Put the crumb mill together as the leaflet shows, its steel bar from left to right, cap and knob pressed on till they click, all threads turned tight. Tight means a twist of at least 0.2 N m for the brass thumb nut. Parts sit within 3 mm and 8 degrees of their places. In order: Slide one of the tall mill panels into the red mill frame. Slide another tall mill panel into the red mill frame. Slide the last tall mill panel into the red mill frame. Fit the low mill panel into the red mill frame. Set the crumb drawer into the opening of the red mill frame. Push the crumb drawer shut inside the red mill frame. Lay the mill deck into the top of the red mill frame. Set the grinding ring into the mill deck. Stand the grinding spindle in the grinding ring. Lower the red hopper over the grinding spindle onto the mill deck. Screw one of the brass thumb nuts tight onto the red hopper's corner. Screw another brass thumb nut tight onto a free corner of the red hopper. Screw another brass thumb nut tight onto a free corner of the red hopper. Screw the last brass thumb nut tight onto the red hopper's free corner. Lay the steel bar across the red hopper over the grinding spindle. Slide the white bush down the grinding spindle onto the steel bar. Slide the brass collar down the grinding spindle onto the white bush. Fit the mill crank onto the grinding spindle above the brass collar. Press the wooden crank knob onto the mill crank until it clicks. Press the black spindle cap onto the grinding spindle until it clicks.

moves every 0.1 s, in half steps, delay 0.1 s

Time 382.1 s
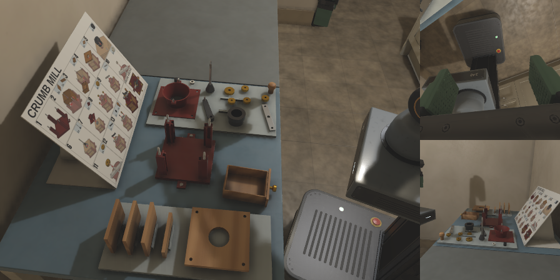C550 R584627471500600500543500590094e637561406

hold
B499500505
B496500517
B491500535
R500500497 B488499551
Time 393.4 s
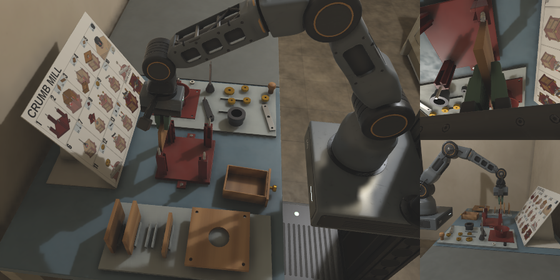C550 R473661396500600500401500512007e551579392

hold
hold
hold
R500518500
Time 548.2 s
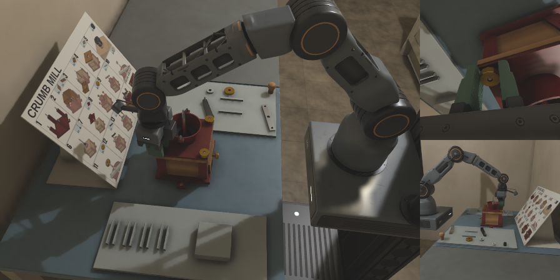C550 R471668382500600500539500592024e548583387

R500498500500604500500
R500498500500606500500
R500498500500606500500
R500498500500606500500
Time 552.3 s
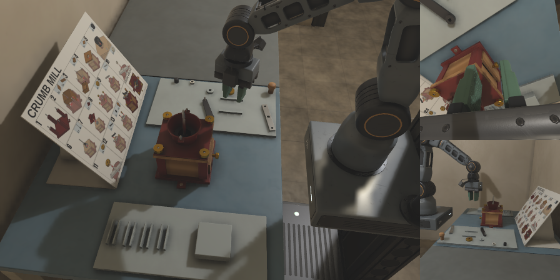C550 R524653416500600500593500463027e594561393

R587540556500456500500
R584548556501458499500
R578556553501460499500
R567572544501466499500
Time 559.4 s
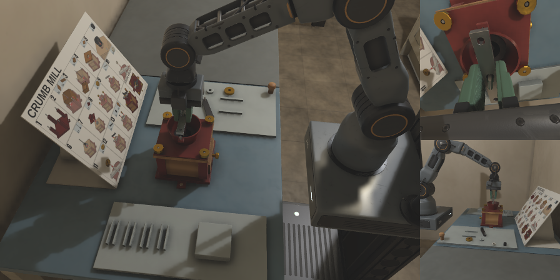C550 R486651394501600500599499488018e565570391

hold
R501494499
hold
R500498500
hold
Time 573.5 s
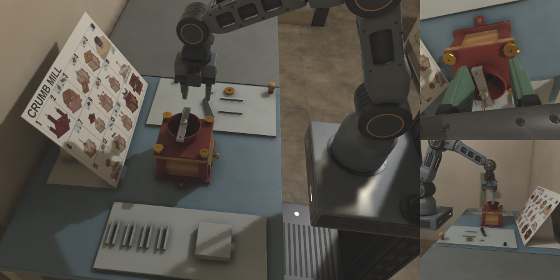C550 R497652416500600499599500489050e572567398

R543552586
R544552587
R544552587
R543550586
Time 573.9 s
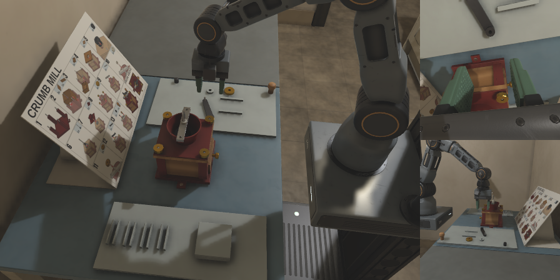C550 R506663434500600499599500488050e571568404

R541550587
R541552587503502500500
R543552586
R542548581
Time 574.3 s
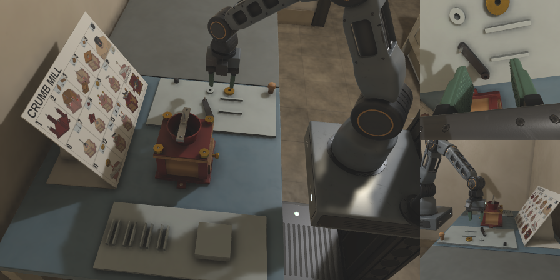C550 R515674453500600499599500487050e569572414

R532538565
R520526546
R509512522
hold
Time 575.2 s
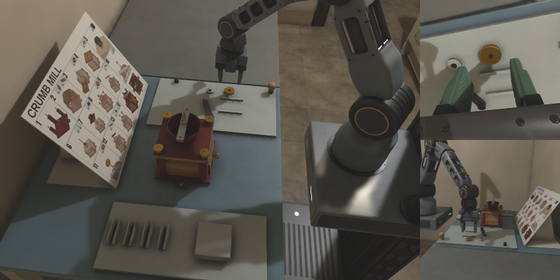C550 R520681464500600500599500487050e568575421

R501542499
R501548499
R501544499
R500532500
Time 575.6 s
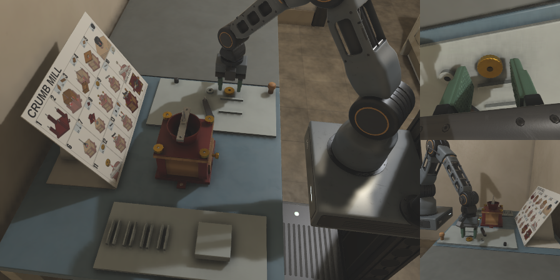C550 R520691463500600500599500487050e564579424

R500516500
R500504500
hold
R500500500500500500460
R500500500500500500460
R500500500500500500460
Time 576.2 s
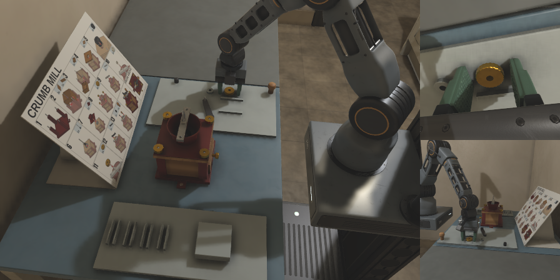C550 R520693463500600500599500487050e564580425

hold
R500500500500500500460
R500500500500500500462
hold
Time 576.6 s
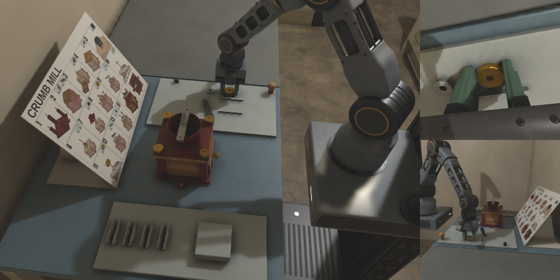C550 R520693463500600500599500487032e564580425

hold
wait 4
R497480497
R493460490
R483442464
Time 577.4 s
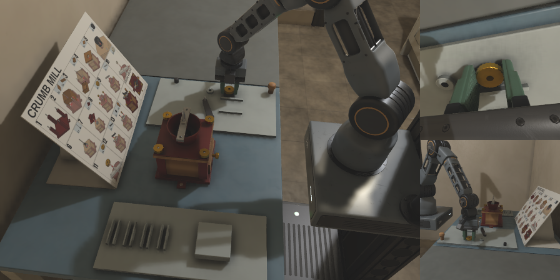C550 R520689462500600500599500487032e565578423

R472434442
R462434426
R460440420
R461442419
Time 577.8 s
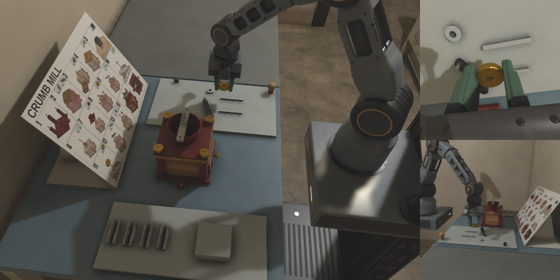C550 R512675448500600500599500487032e568571412

R461442419
R460442420499498499500
R458442419
R458442419
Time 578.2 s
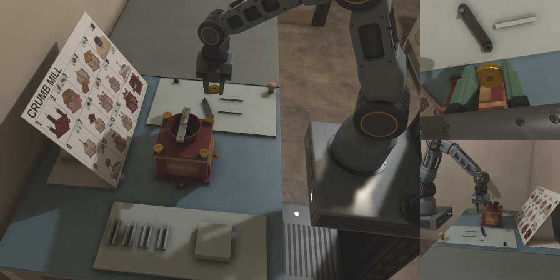C550 R504662430501600500599499488032e571568403

R458442419
R460442420
R458442419499498501500
R460442420
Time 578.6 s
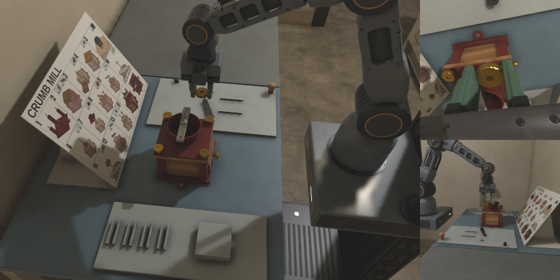C550 R495650412501600500599499489032e572567396

R460446420
R461458425
R466474433
R478500458
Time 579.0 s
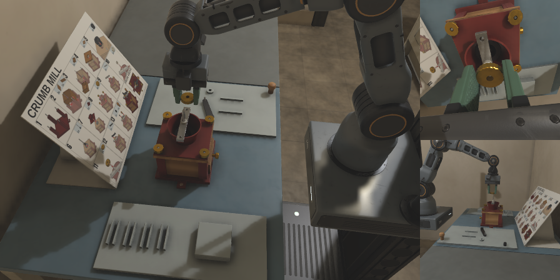C550 R487641396501600500599499489032e569568392

R491520484
R497520497
hold
hold
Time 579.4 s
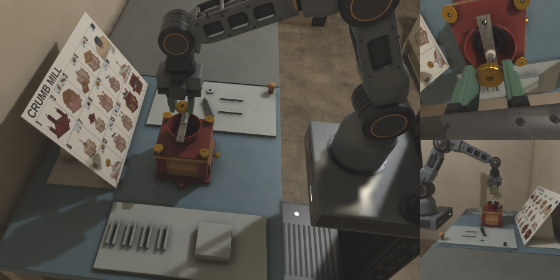C550 R486644394501600500599499489032e567569391

hold
R501512501
R501522501
R500524500502500496500
R500522500500500492500
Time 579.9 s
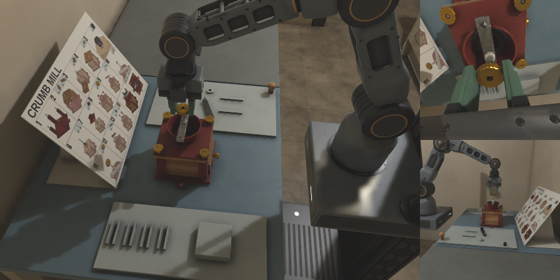C550 R486647394501600500599499489032e566569391

R497520500498500489500
R497518500498500489500
R497514500499500493500
R500510500
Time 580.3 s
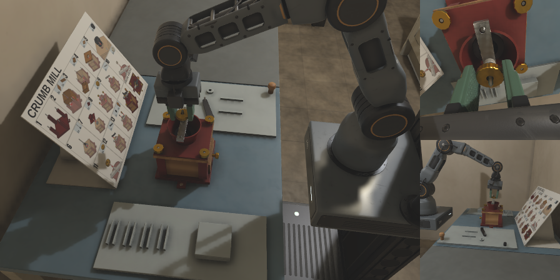C550 R486651394509600499599491489032e561572392

R503504500500500503500
R506502500501500504500
R503502500501500510500
R500504500502500514500
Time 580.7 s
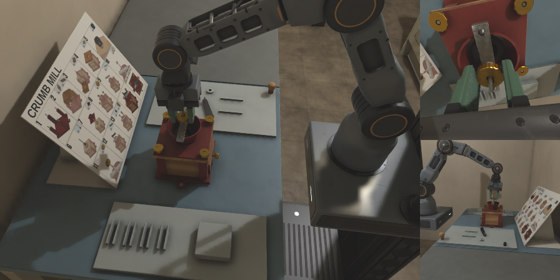C550 R486652394507600499599493489032e563571391

R500502500501500510500
hold
hold
hold
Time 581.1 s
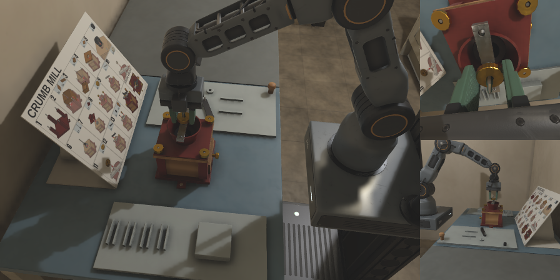C550 R486653394501600500599499489032e565570391

R500506500
R499510501500500500512
R499508501
R500502500
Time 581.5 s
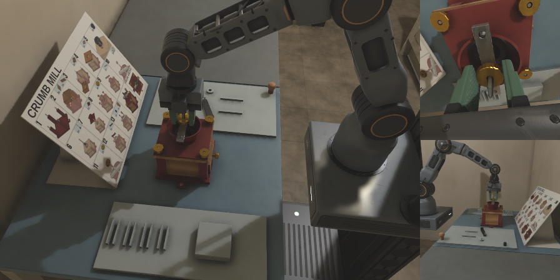C550 R486654394501600500599499489032e564570391

hold
hold
hold
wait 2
R500478500
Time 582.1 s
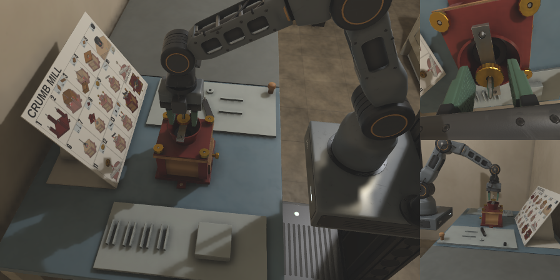C550 R486654394501600500599499489044e564570391

R500454500
R503430503500492500500
R504422507500482500485
R508444517500460500500
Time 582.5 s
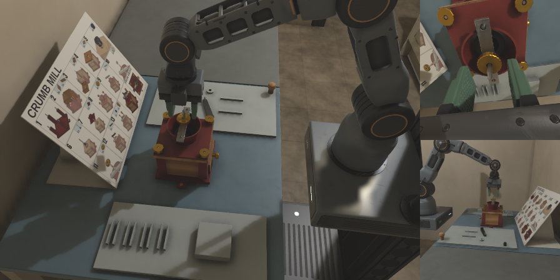C550 R487641395501600500600499495044e568568391

R510478526500438500500
R513506529500426500500
R513520529500424500500
R513526529500424500500
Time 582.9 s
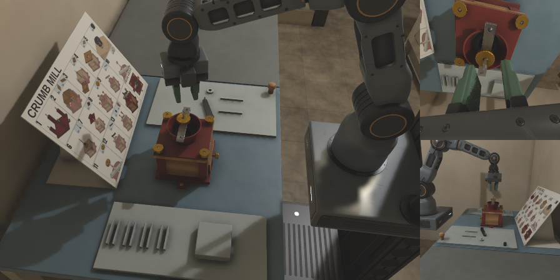C550 R489639400500600500592500538029e571567393

R513528529500424500500
R514528530500424500500
R514526530500424500500
R513526529500424500500
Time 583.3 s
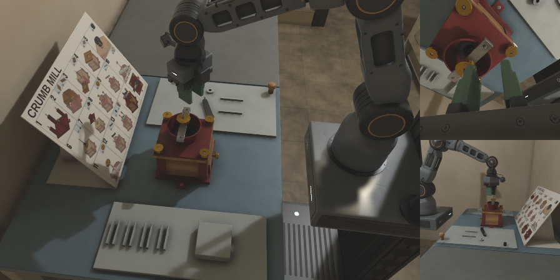C550 R492645406500600500557500582029e571567395

R514526528501424499500
R513526529501422499500
R514526530500424500500
R514526530500424500500
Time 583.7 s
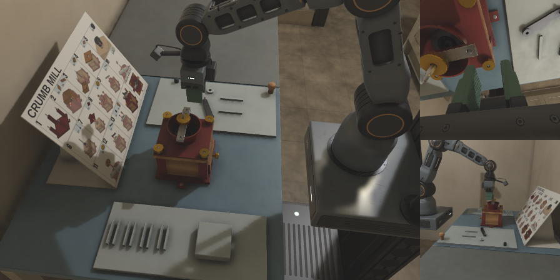C550 R495651412501600500503500600029e571567397

R516526529500424500500
R513526529500424500500
R513526529500424500500
R513526529500422500500
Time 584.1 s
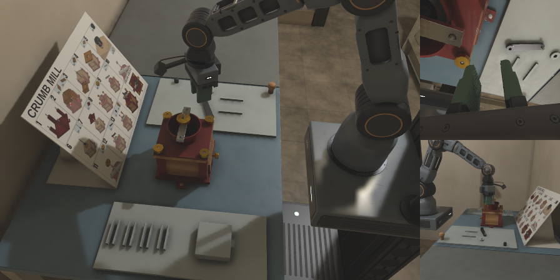C550 R498657419500600500449500586029e570568399

R513528529500422500500
R513528529500424500500
R513526529500424500500
R516526529500424500500
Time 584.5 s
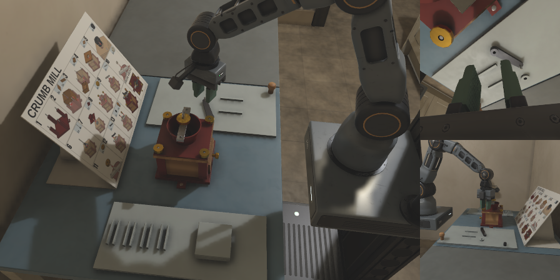C550 R500662425500600500411501545029e569569402

R516532529500424500500
R513546529500428500500
R510558526500434500500
R508560515500456500500
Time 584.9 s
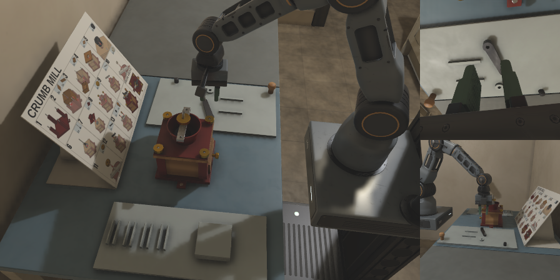C550 R503671431501600499400501492029e566571406

R504548507501480501500
R501526501501492501500
hold
R500500500
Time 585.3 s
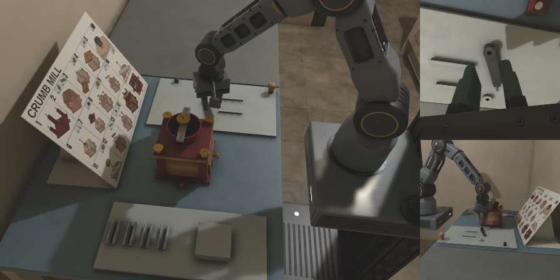C550 R504680433500600500403500476029e563573407

hold
R500502500
R500512500
R500526500
R499542499
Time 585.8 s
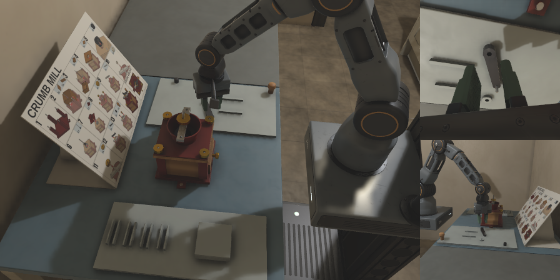C550 R504681433500600500403500476029e561574408

R500550497
R501544499
R500530500
R500516500
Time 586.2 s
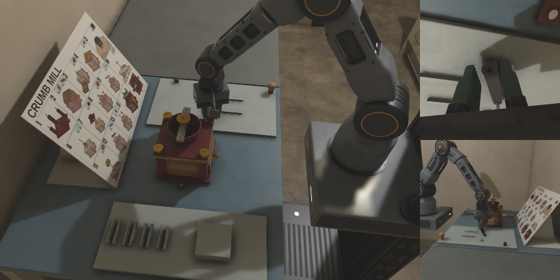C550 R504691432501600500403500476029e557578410

hold
hold
R500498500500500500471
hold
hold
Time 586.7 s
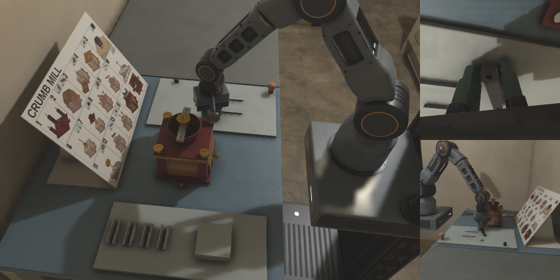C550 R504692432500600500403500476029e556578410

hold
hold
hold
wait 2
R500482500
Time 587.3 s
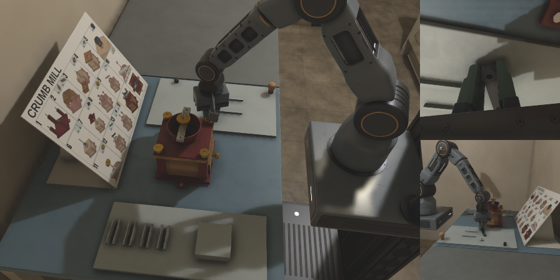C550 R504692432500600500403500476019e556578410

R499458499
R496428493500502500500
R494406484500504500500
R487400471500508500500
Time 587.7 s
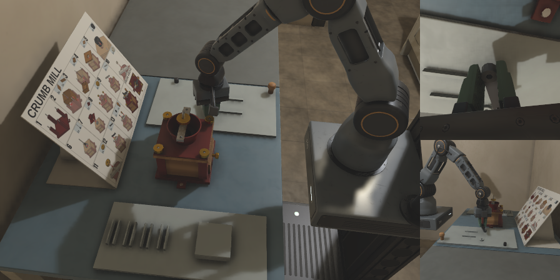C550 R504681431500600500403500477019e563573406

R481402461500510500500
R474410451499514499500
R472416442499516499500
R468424432500518500500
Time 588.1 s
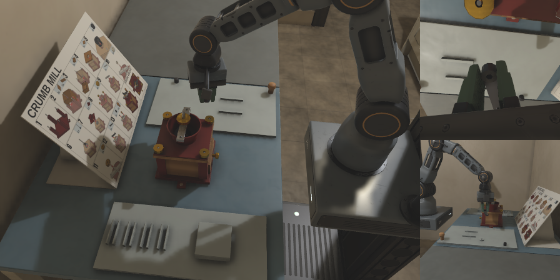C550 R498658421501600500401501487019e570568400

R465430426500520500500
R464434425500520500500
R462438426500520500500
R465452429500520500500
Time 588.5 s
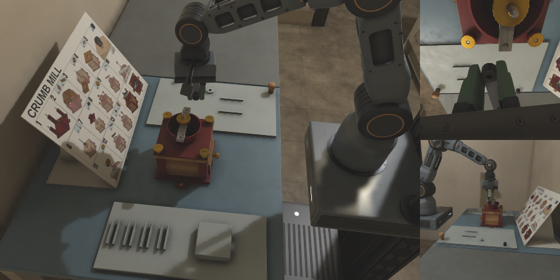C550 R492645406500600500400500500019e571567394

R469472436500518500500
R481500461499510501500
R492520485497504500500
R499520499
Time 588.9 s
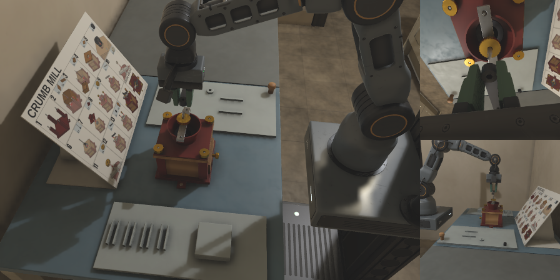C550 R486641395500600500401500511019e568568392

R500508500500500500500
hold
hold
R500512500
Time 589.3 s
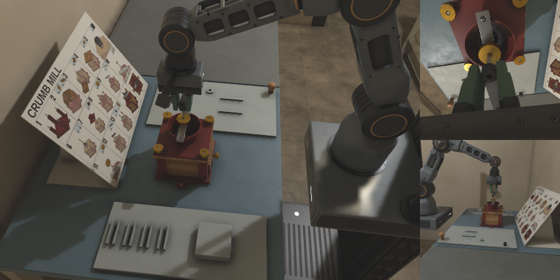C550 R486643395501600500401501511019e568568392

R500522497500498500500
R499524499
R500520500
hold
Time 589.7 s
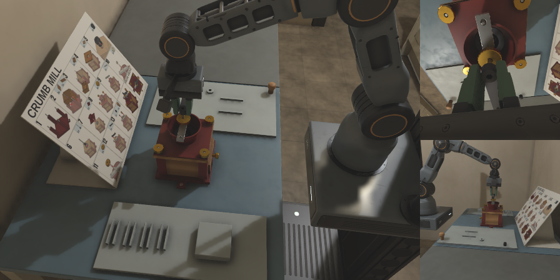C550 R486647395501600500401501510019e566569392

R500504500
R500500500
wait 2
R500504500
R500510500
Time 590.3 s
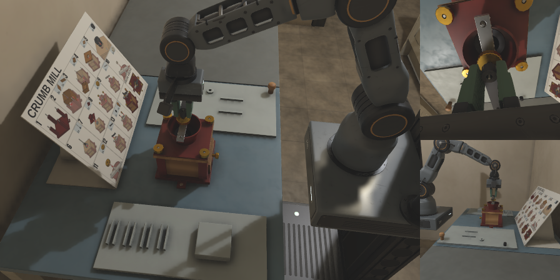C550 R486648395501600500401501511019e566569392

R500514500
R500514500500500500512
hold
hold
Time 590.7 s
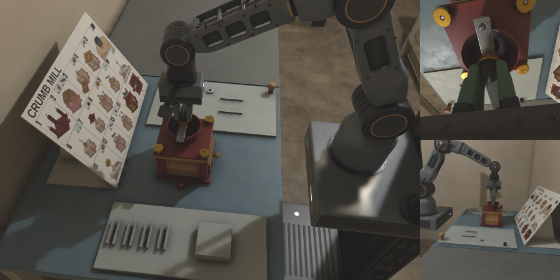C550 R486651395501600500401501511019e565570392

hold
hold
hold
hold
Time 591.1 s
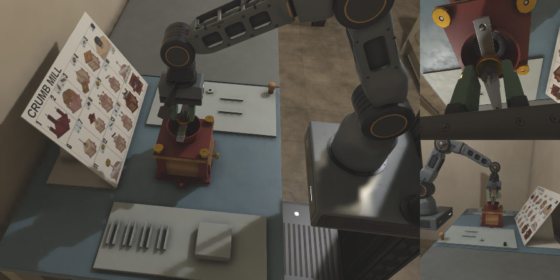C550 R486651395501600500401501511031e565570392

hold
R500480500
R501458501
R509448510
R523456522500500500513
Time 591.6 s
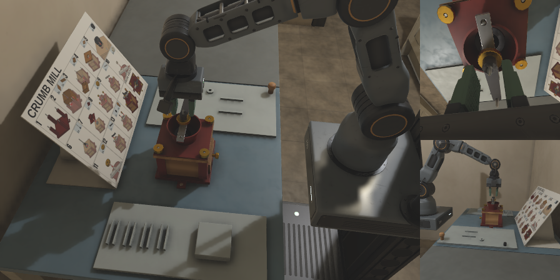C550 R488643396501600500401501510031e568568392

R546484545
R566514564
R574530573
R576534574
